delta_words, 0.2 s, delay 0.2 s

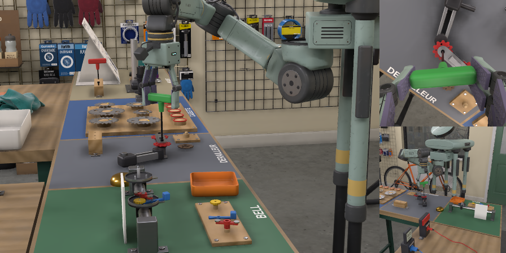R -73 303 1563, 0 100 1, -77 0 64, 74. Base. Camera 452, 0 23 97, 100 1 0

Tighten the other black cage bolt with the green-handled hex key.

R left 1 up 6 tipaway 0 close 10 B500500500
